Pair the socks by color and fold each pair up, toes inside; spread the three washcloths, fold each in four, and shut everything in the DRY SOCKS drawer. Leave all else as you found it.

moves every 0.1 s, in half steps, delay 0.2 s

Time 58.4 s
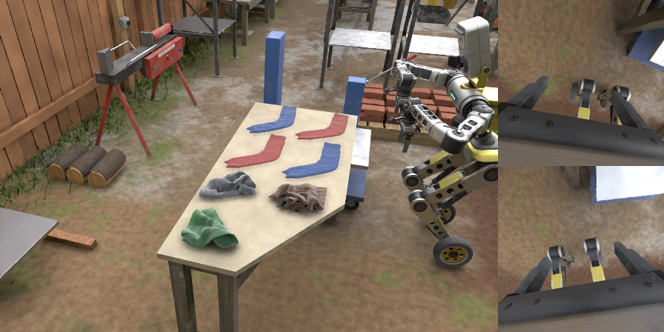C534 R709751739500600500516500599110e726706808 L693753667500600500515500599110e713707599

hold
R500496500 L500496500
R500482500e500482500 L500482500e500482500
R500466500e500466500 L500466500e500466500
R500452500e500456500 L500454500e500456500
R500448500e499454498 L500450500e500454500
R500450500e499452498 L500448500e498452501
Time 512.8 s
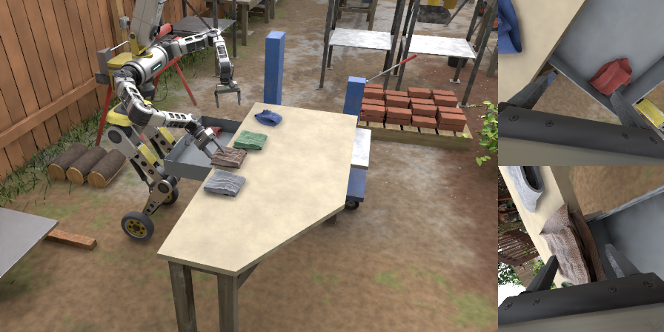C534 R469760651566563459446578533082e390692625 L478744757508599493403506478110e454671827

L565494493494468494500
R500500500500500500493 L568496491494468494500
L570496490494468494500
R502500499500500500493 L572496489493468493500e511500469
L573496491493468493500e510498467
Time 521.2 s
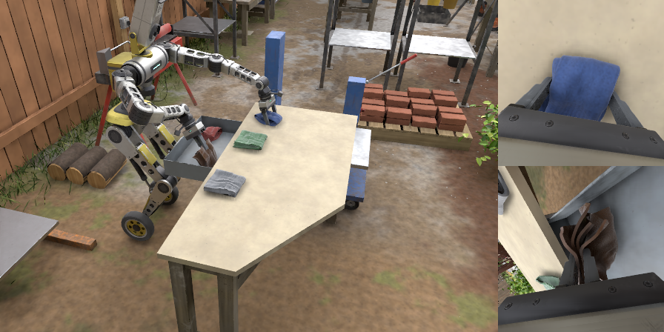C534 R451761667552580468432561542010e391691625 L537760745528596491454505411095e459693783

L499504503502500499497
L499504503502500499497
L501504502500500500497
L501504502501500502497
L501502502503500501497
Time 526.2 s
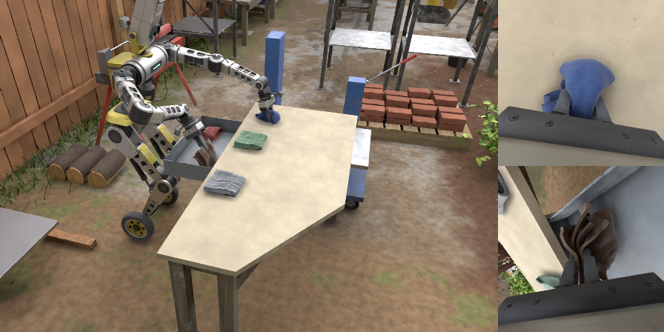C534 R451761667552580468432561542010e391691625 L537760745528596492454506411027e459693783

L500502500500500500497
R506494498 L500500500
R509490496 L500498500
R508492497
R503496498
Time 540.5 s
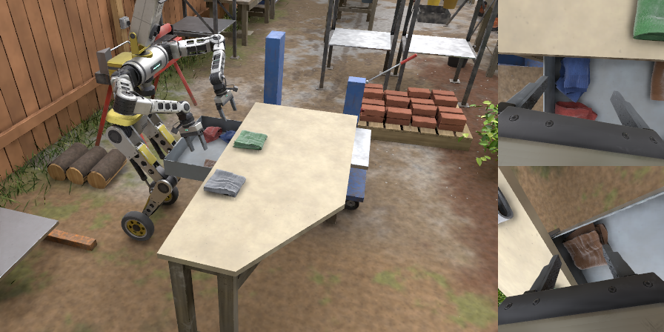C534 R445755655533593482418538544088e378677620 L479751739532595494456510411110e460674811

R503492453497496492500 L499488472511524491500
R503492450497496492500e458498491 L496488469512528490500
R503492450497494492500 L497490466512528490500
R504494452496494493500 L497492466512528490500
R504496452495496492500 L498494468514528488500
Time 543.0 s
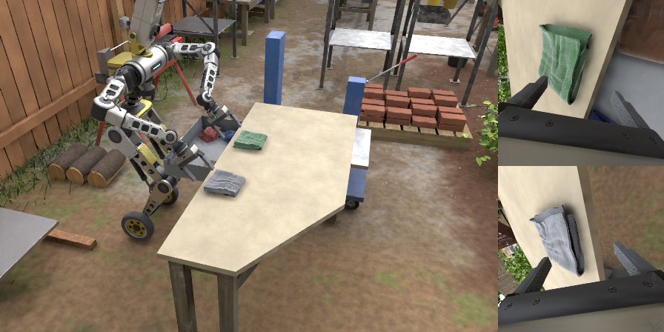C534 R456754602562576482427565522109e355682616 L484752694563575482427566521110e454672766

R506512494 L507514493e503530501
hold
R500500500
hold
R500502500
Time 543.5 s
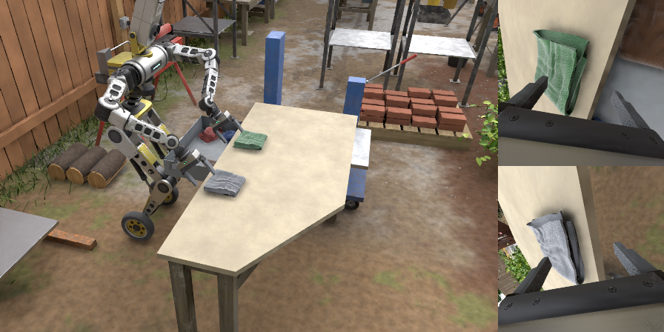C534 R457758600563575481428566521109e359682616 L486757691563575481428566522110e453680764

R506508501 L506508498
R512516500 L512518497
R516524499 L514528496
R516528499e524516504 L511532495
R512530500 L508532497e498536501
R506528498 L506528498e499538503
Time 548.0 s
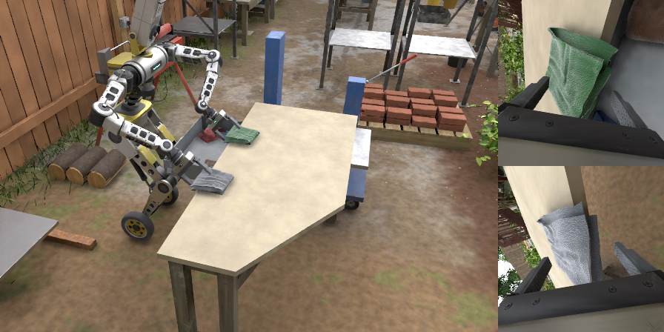C534 R455760601574563478440578518103e352688617 L485760703576561477441579518103e457684773

L500500500500500500493
R500500500500500500493
L500500500500500500493
R500500500500500500493
L500500500500500500493
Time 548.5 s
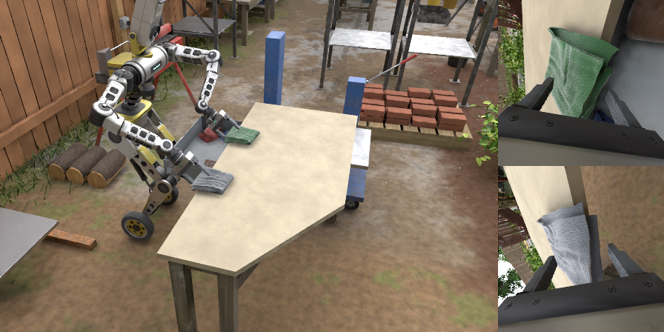C534 R455760601574563478440578518088e352688617 L485760703576561477441579518085e457684773

R500500500500500500493
L500500500500500500493
R500500500500500500493
L500500500500500500493
R500500500500500500493
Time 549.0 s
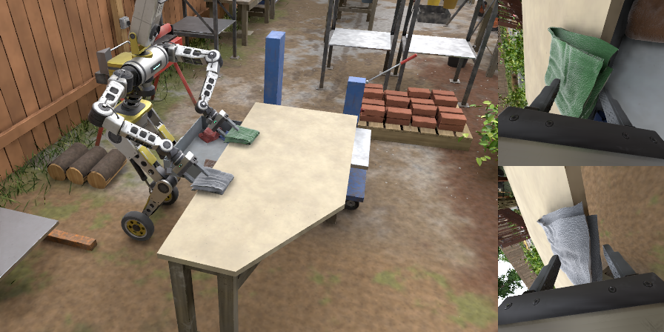C534 R455760601574563478440578518068e352688617 L485760703576561477441579518071e457684773

L500500500500500500493
R500500500500500500493
L500500500500500500493
R500500500500500500493
L500500500500500500493
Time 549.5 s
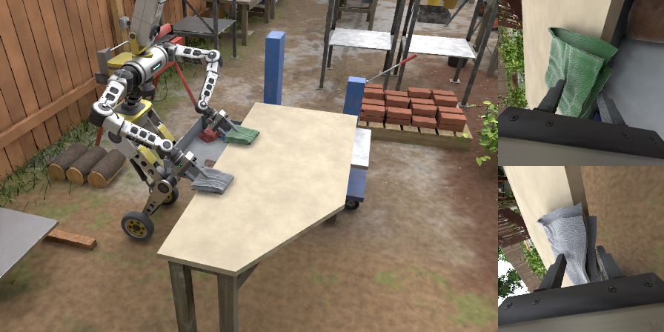C534 R455760601574563478440578518054e352688617 L485760703576561477441579518050e457684773

R500500500500500500493
L500500500500500500493
R500500500500500500493
L500500500500500500493
R500500500500500500493
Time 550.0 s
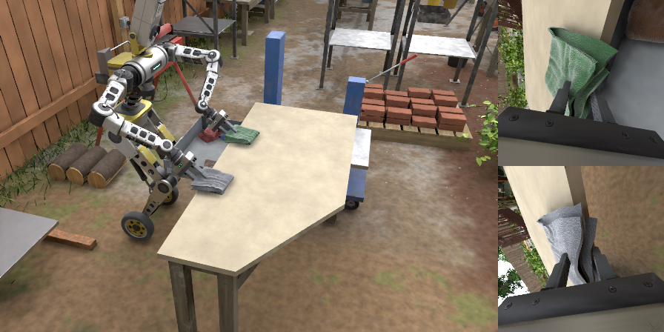C534 R455760601574563478440578518033e352688617 L485760703576561477441579518036e457684773

L498502501500500500493
R500500500500500500493
L498502501501500502493
R500502500500500500493 L500500500
L500502500500500500493
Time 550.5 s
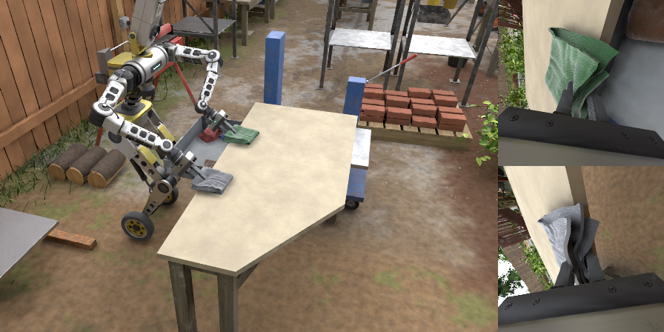C534 R455759601574563478440578518019e352688617 L485760703576561477441579517019e457685773

R498504501500500500494 L500502500
L497504499501500502494
hold
hold
R500504500501500502495 L500504500
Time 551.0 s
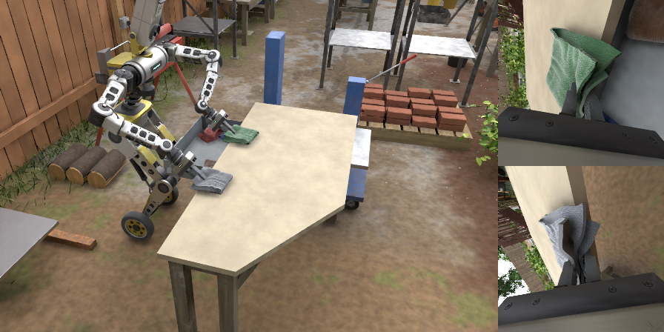C534 R455759601575562477440578518013e352688617 L485759703576561477442579517013e457684773

R500504500501500502504 L500504500501500502496
hold
L497504499501500502504
hold
R497504499
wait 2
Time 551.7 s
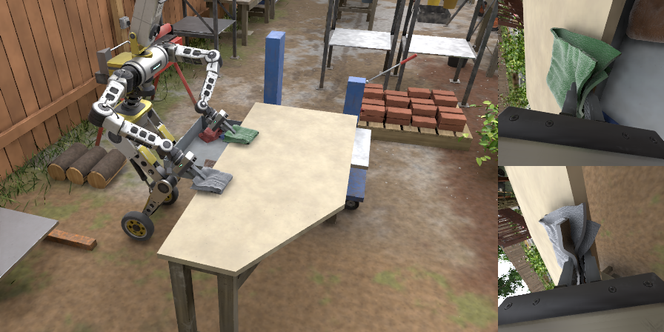C534 R455759601575563478440578518013e352688617 L485759703576561478442579517012e457684773

R498500501 L497502502
R498496501501500504500 L494496502501500504500
R496492501 L492490503
R497484499501500504500 L492486503502500506500
R496482501501500504500 L492482503
R497482502502500503500 L491482501502500503500
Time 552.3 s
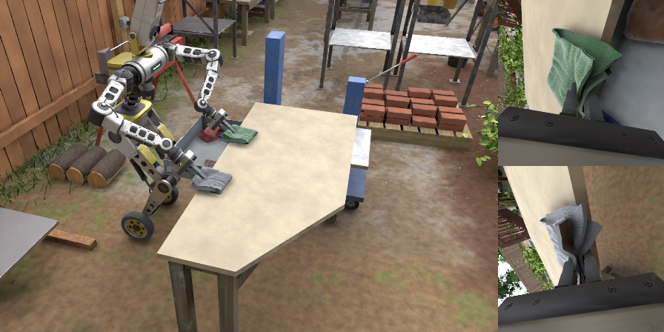C534 R454758601573564478438577518012e351687617 L484758703575563478440578518012e457683773

R498486501502500503500 L494486502502500503500e499484498
R500488500 L497490502e499484498
R500494500 L498494501e500492500
hold
L500500500
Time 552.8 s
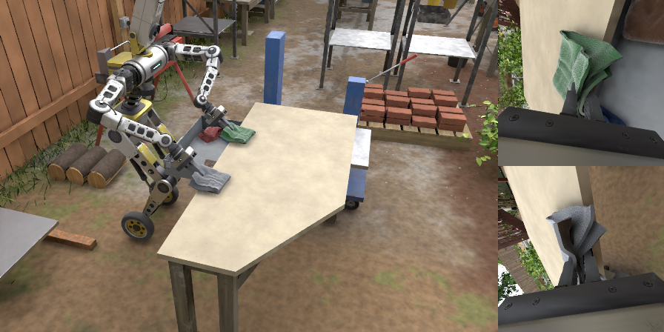C534 R454754602571567479436574519012e350685617 L482754704573565479437576519012e457679774

hold
hold
hold
hold
hold
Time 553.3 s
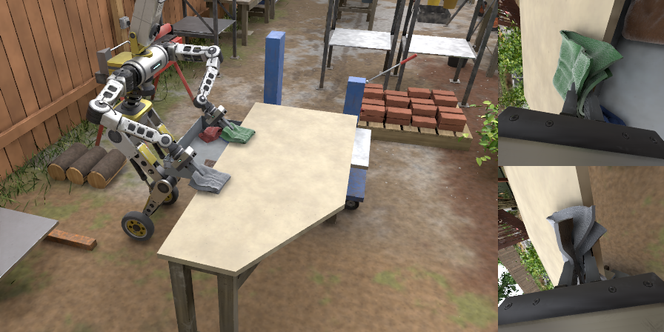C534 R454754602571567478436574519012e350685617 L482754704573565479437576519012e457679774

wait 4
R498490501501500502500 L494492502501500502500
R496480501501500504500 L489482502501500504500
R493470500502500506500 L484474505502500506500
R492464503503498508500 L480472506503500508500
R489460505503498508500 L474474508503500508500
R486460507503498508500 L472478509503500508500
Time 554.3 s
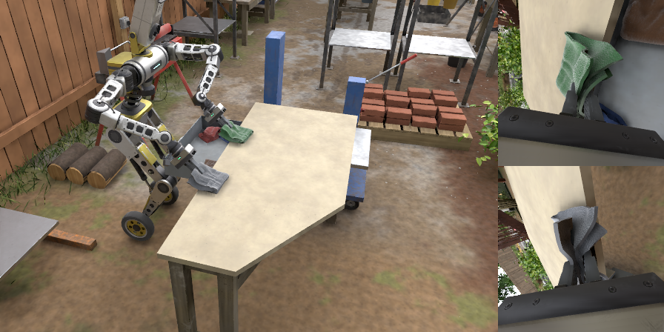C534 R453750602569569479434572520012e348684617 L480751704571567479435574519012e458677775

R483462511503496508500 L472482509503500508500
R480464510502492506500 L471486510503500508500
R478468514502490506500 L474494508502500506500
R475470516501486509500 L482504505502500506500
R473474520501482509504 L489524502502500506500e499508496
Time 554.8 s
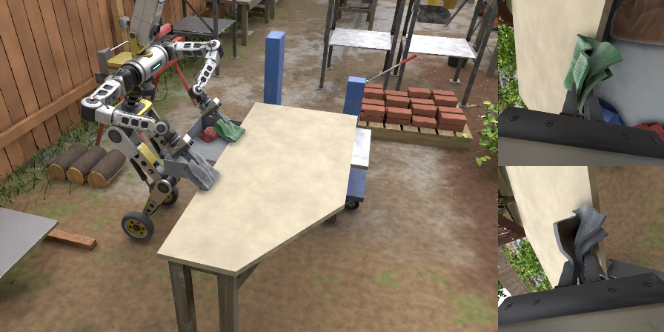C534 R449740604565574483429567519012e343683618 L473745707566573481430569521012e458672778

R474478522501478509500 L494540502e500518493
R472486523500474507500 L497544499501500502500e500524488
R475490524502474506500e483502507 L500538500502500503500
R478494524501474504500e486506507 L506532498
R482498524499474506500e489506505 L511528498499500503500
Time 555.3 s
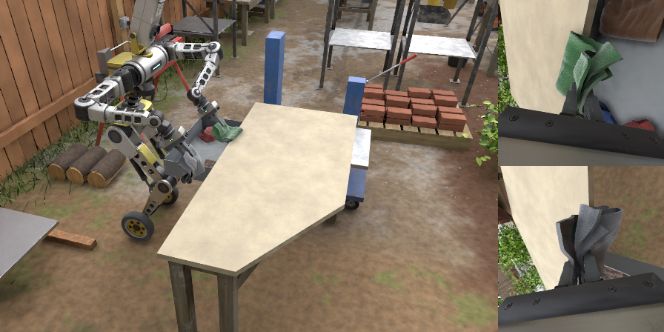C534 R442734609562578495422562506012e336683619 L470752707563575482428566521012e458675776

R484498520501480504500 L512520497
R490500514499486503500 L511514498
R495500508498490501500 L506506498501502502500
L502502499
hold
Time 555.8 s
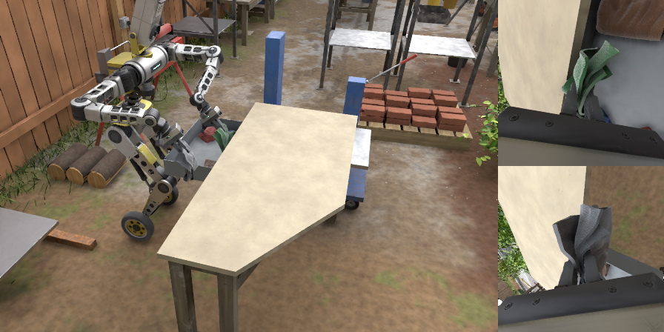C534 R437733615559581507420559491012e333684620 L472758707562576482427565521012e458680776

hold
hold
hold
hold
hold
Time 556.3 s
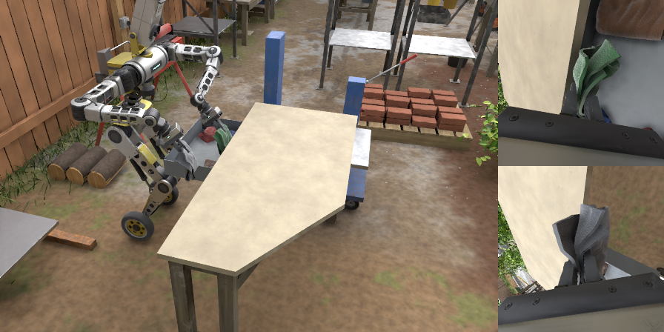C534 R437733615558581508420559489012e333684620 L473759706562577482427564522012e458680776

hold
hold
hold
hold
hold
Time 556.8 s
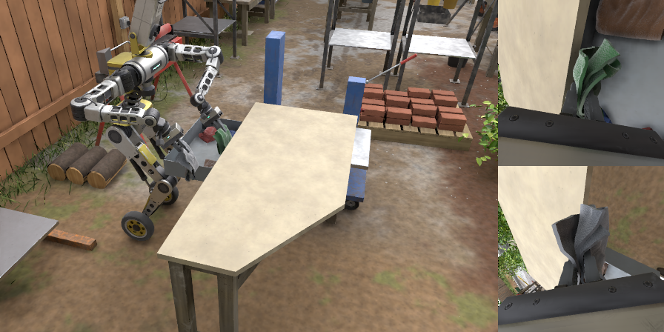C534 R437733615558581507420559489012e333684620 L472759706562577482427564522012e458680776

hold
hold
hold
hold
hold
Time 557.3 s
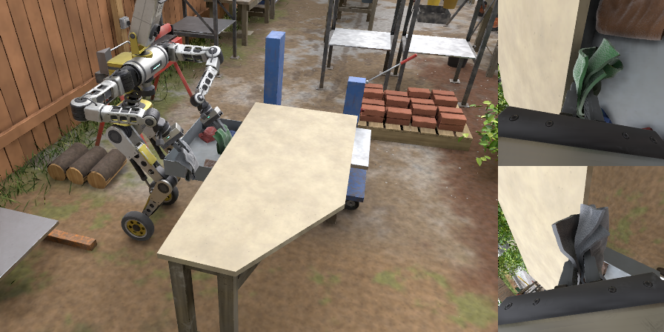C534 R437733615558581507420559489012e333684620 L472759706562577482427564522012e458680776

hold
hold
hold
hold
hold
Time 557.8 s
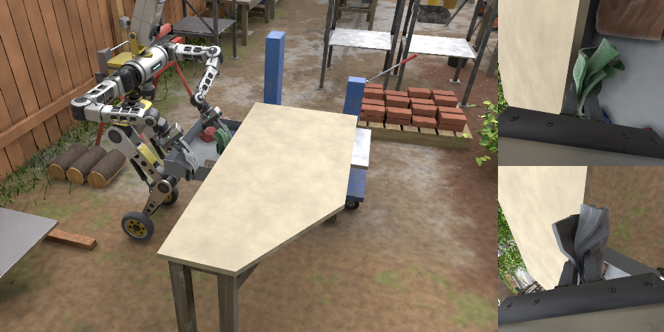C534 R437733615558581507420559489012e333684620 L472759706562577482427564522012e458680776

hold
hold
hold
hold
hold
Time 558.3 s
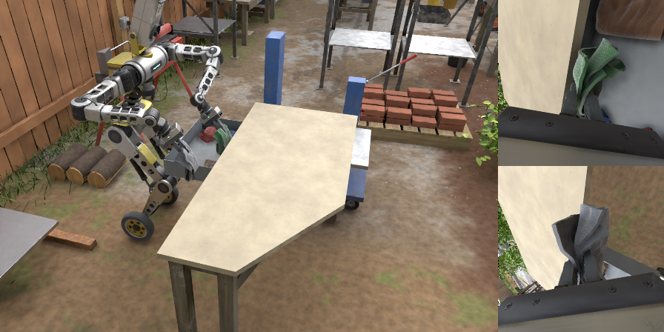C534 R437733615558581507420559489012e333684620 L472759706562577482427564522012e458680776

R496500505500494500500 L500504500
R490500511500488500500 L498510501
R487500516500482500500 L496518501
R484500520500478500500 L492524503
R484500520500474500500 L488526503
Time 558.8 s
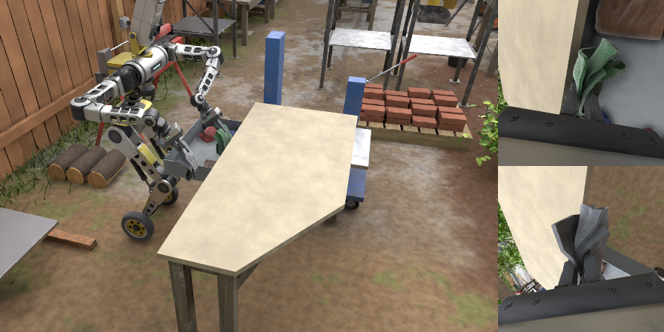C534 R436733616558581510421559486012e332684620 L472760707562577482427564522012e458681776

R484498520500474500500 L483528504501500502500
R483500518500474500500 L480528506501500504500
R483500518500474500500 L477528508501500504500e497510492
R484500520498474501500 L473530510502500506500e496510491
R484498520498472501500 L469530508503500508500e497518495
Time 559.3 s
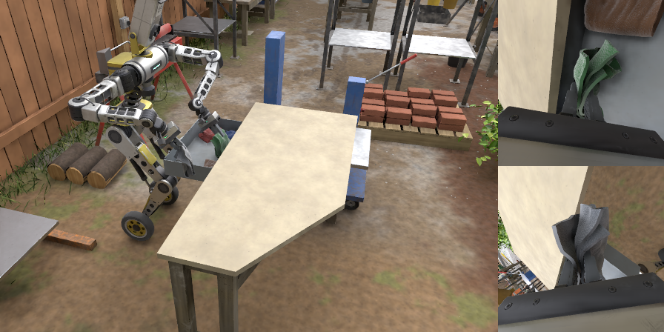C534 R432733621555581523426559469012e330684621 L469767707561577482426563522012e458686774

R484500523500470500500 L468530509503500508500
R484502523500470500500 L466532510503500508500
R484500523500470500500 L464534511503500508500
R484498523500470500500 L463532512503500508500
R482500524500470500500 L462530511502500511500
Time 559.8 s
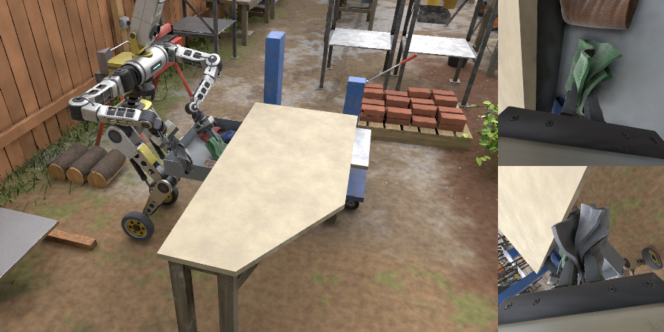C534 R427733627547581535436559451012e331684621 L461775710556581483422559523012e457690773

R483500525500468500500 L462528511503500512500
R484500527500470500500 L462526511504500514500
R486500523500472500500 L464522511504500514500e497508495
R489500519500478500500 L472516509503500512500e498506497
R493500514500484500500 L480510506503500508500
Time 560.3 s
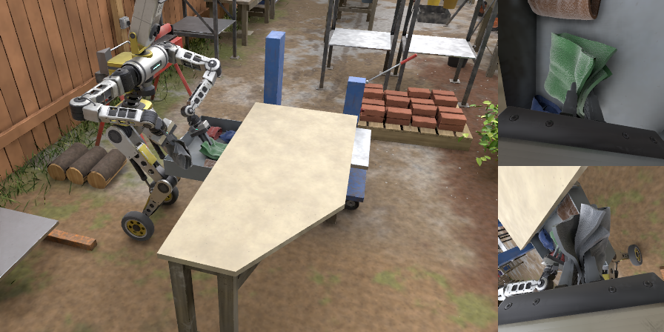C534 R423733633535581547452559435012e332684620 L451783713549586485417551525012e456696773

R497500509500490500500 L488506503
hold
hold
hold
hold
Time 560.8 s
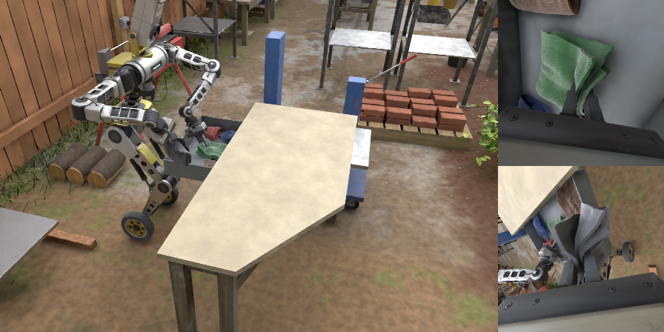C534 R421733637529581551461559429012e334684620 L446785714544589487415546526012e455697772

hold
hold
hold
L504504499501500504500
L512506500502500506500
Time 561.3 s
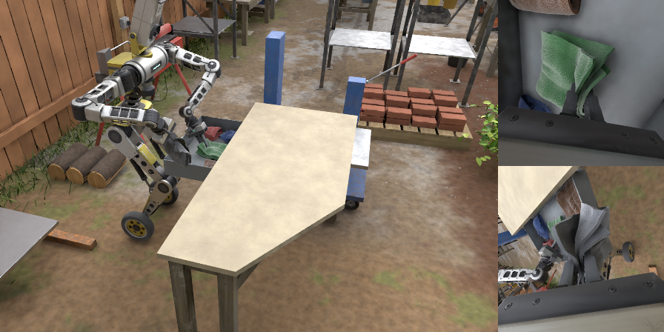C534 R421733637529581551460559430012e334684620 L446785714544589487415546526012e455697772

L518510498503500508500
L522512497503500508500
L524510496502500511500
L526508495504500514500
L526508495504500514500
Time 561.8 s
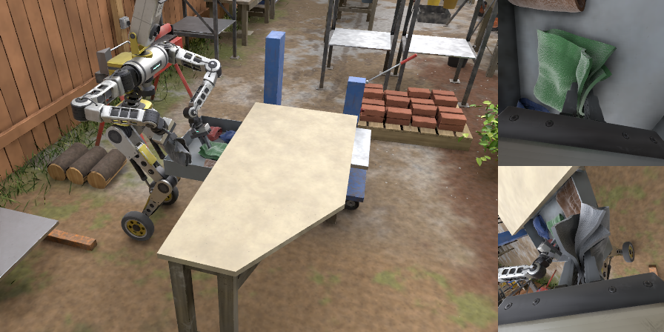C534 R421733637529581551460559430012e334684620 L450787714539591488412540526012e456697774

L526508495504500514500
L526508495504500514500
L526506495504500514500
L521506496504500509500
L515506497503500508500
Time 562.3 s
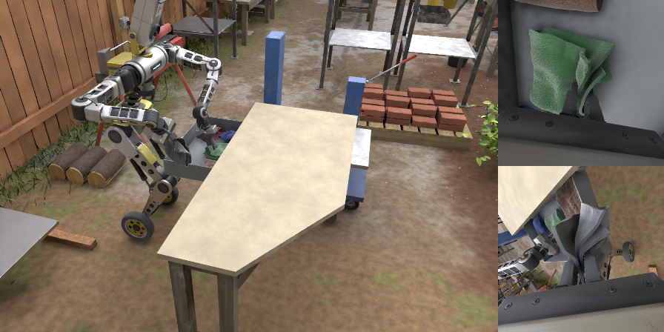C534 R421733637529581551460559430012e334684620 L457788712527596491408529528012e457697776

L507506500
hold
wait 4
L503504501502498499540
L506504501502498499540e498496494
L506504501500500500537
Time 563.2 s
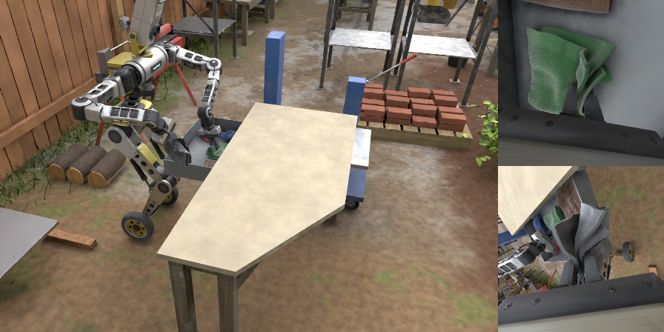C534 R421733637529581551460559430012e334684620 L459788711523597492407524528012e457697776

L503500498
hold
hold
L500500500
hold
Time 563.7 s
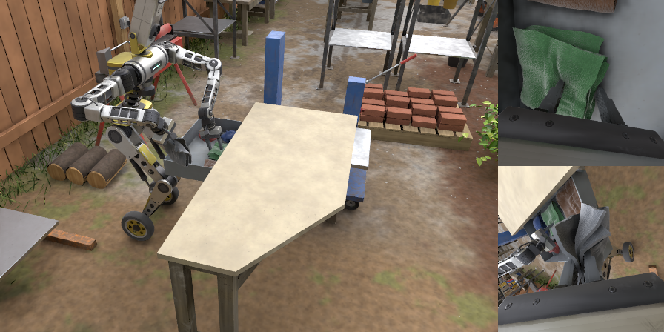C534 R421733637529581551460559430012e334683620 L460789711523597493407525527055e457697776

hold
L503500501
L506502498
L514502496
L517502493
L518502495
L517498496
L508482497
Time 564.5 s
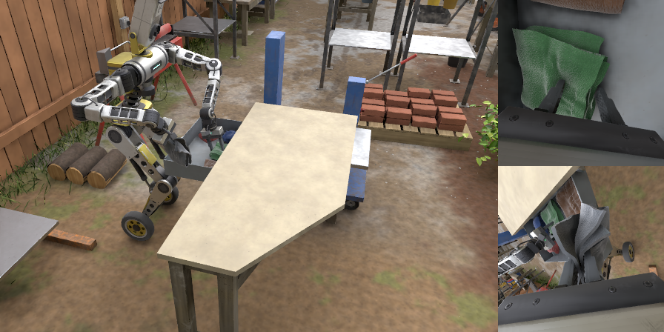C534 R421733637529581551460559430012e334683620 L463789711523597493407525528055e456697775

L500462500
L493442504501500502500
L490428511e512448514
L489422519501500502500
L489420527
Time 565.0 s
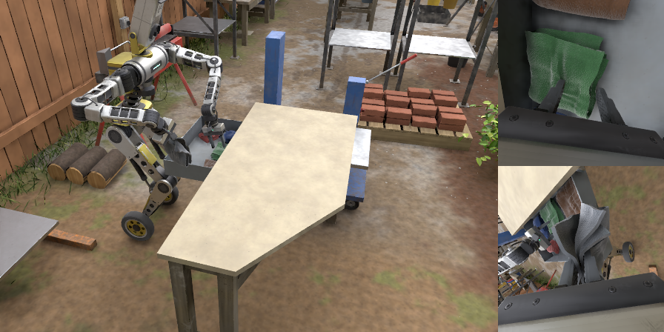C534 R421733637529581551460559430012e334683620 L464782710523597493407524528055e458693777

L494424535499500506500
L497430540497500507500
L500436548495502508500
L501438552495502508500
L503452548497500507500e498468563
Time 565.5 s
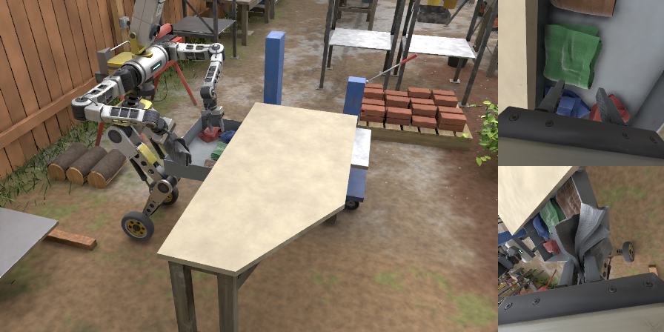C534 R421733637529581551460559430012e334683620 L462761718520598492406521527055e461679788

L502468537498500504500e496476545
L501484521
hold
hold
hold
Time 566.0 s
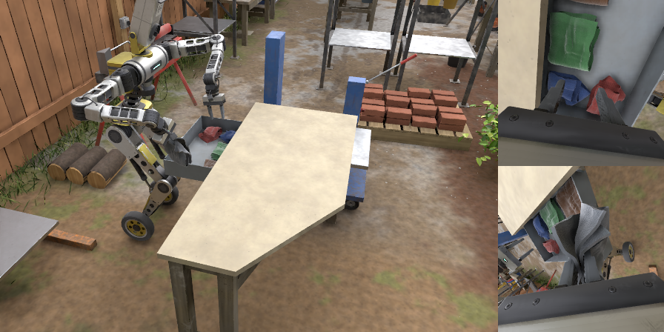C534 R421733637529581551460559430012e334683620 L463750729516598488406518528055e460672803

hold
R501500516500498500500 L503490515499500503540
R504500536500496500500 L505478533498500504540
R508498557499492498500 L507464551496500505540
R513500571499490498500 L509458561496500505522
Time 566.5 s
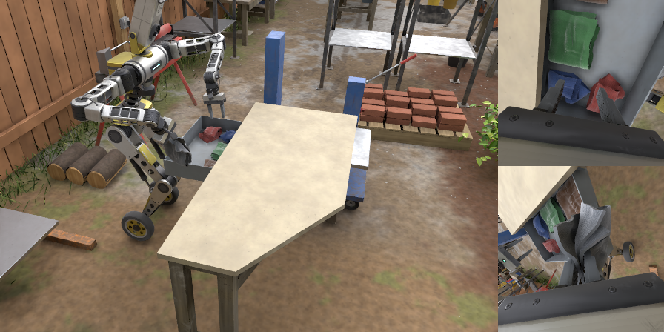C534 R421733639528581552461559429012e334683620 L463748731514598488405517528073e460672804

R514502577500490500500 L510456563494500506500
R514502579500490500500 L509460561495502508500
R513502578500490500500 L507464558497502507500e472488566
R514502577500490500500 L508468552496500505500e470490560
R516502576502490499500e545494492 L506476546496500505500
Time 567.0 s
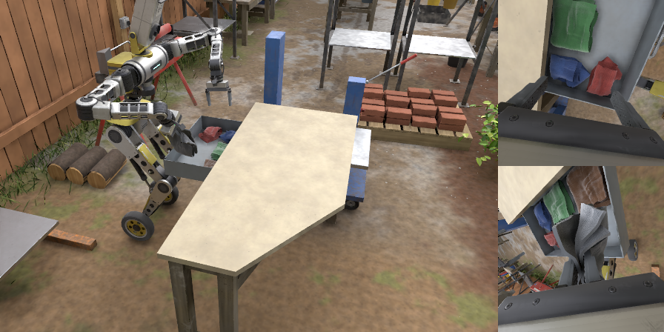C534 R425733658524581553467558426012e339683618 L465737747509598484405513528110e455669824

R515502578502492499500 L507480543497500507500
R517504580502494499500 L506482542
R519506581502494499500 L505486540498500504500
R519506581 L505486537
R519508581499496498500 L506486534499500503500
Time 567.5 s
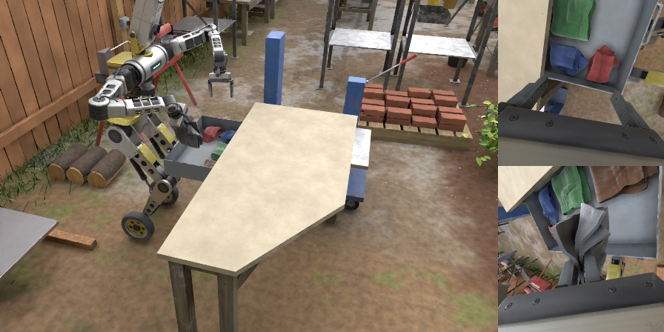C534 R429734679520581556472559424012e352682616 L467731759505598481404510527110e448667838

R520510578501494497500 L505488533499500503500
R522512577502494499500 L505490530497500502500
R519512573502496499500e582466520 L504492524497500502500e485504514
R518514567502496499500e580462524 L502494518e485500514
R518516560 L502496513499500503500e493504507
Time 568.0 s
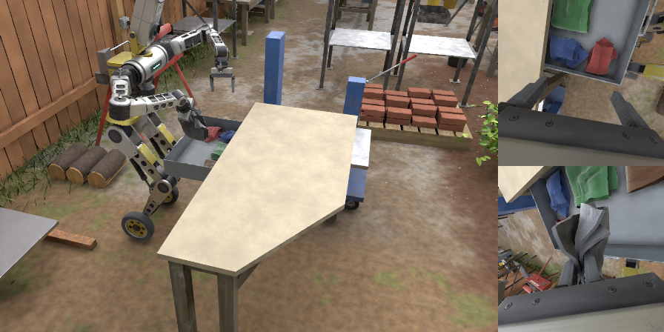C534 R434737701518580557476560424012e372682618 L468728768502598479404508527110e442669846

R516520557502496499500 L501496509
R516522557 L502496506
R516528554 L502498506
R515534548502500499500
R512536540 L502500503
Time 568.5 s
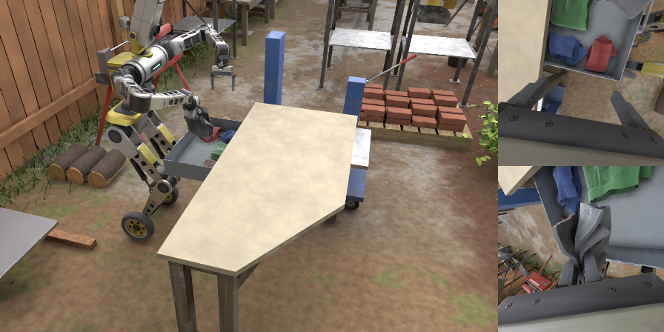C534 R439742717517580558478561424012e391678625 L469727771501598478404507527110e440670849

R508536526502500499500
R505536516502500499500
R502536511503500498500
R503536508
R501532504
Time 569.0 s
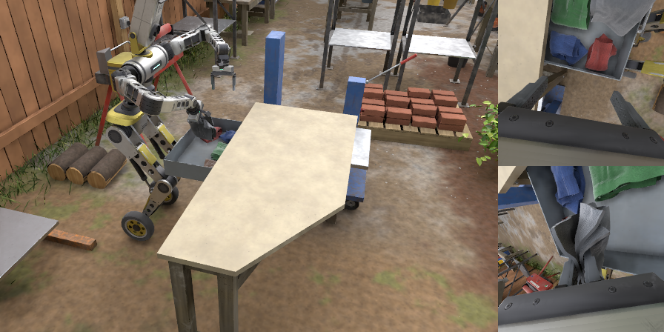C534 R441752725517579559478562425012e401683632 L469727771501598478404507527110e439670849

R501522502
R502510499
R500504500
hold
hold
